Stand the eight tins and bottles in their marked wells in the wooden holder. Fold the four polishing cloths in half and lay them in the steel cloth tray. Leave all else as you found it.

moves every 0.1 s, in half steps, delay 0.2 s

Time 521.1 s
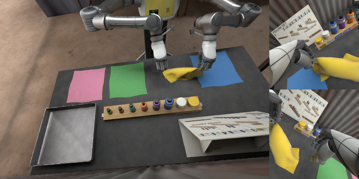C560 R525657377509600499505498400035t514525634i525577635m506576635r488577631e433600421 L577661372491600498496502600000t519447630i518435635m505441632r489442631e653636444

R507512493m500503500 L513518485498496499500t503475485
R506510495 L512516486t503475485
R505506496498498499500 L510510490t503475485
R501504498 L506506495t503475485
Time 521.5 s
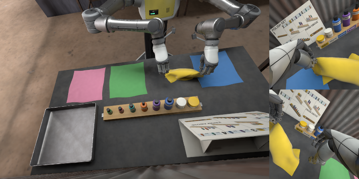C560 R527660375509600499506499400044t514521634i525581635m506581635r488581631e435602420 L580665368492600498494502600000t519447630i518435635m505441632r489442631e654639444

R500502500 L501502498t503475485
Lt503475485
Lt503475485
Lt503475485
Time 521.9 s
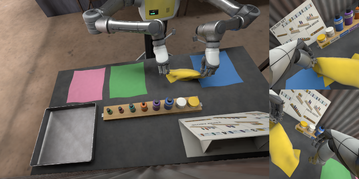C560 R528661374509600499506498400044t514521634i525581635m506581635r488581631e436603420 L581667366492600497493502600000t519447630i518435635m505441632r489442631e654640445

Lt503475485
Lt503475485
Lt503475485
L500498500t503475485
L501500498t503475485
L501504496500502500500t503475485
L501508491500504500500t503475485
L504512488500506500500t503475485
L504514483499508502500t503475485
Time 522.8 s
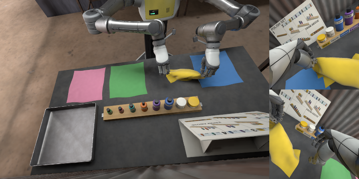C560 R528661374509600499506498400044t514521634i525581635m506581635r488581631e436603420 L581667366492600497494502600000t519447630i518435635m505441632r489442631e654640445

L505514482499508502500t503475485
L504514483500508500500t503475485
L503516482500508500500t503475485
L504516481500508500500t503475485
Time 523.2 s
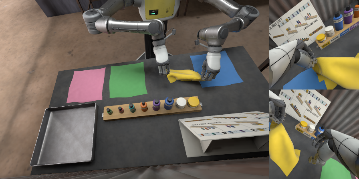C560 R528661374509600499506498400044t514521634i525581635m506581635r488581631e436603420 L582671362491600498499502600000t519447630i518435635m505441632r489442631e653641445

L505516482500508500500t503475485
L504516483502508501500t503475485
L503518485504508501500t503475485
L502518487506510499500t503475485
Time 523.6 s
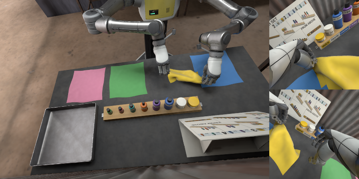C560 R528661374509600499506498400044t514521634i525581635m506581635r488581631e436603420 L583675357491600499506501600000t519447630i518435635m505441632r489442631e652642444

L502520487506510499500t503475485
L502520487506510499500t503475485
L501520488506508499500t503475485
L500518490506508499500t503475485
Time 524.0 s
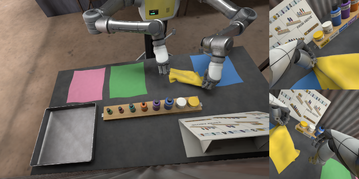C560 R528661374509600499506498400044t514521634i525581635m506581635r488581631e436603420 L584680354492600504513497599000t519447630i518435635m505441632r489442631e651643443

L500512493506506499500t503475485
L501506496503504500500t503475485
L500502497t503475485i503525489
Lt503475485
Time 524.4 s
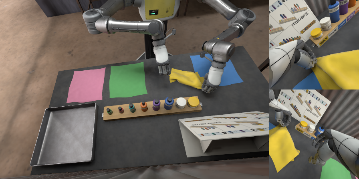C560 R528661374509600499506498400044t514521634i525581635m506581635r488581631e436603420 L584684351493599510519492598000t519447630i518435635m505441632r489442631e648643441

Lt503475485
L500498503t503475485
Lt503475485
Lt502478487i501523490m500504498r500499500
Lt499494496i503512495m501497500r499493500
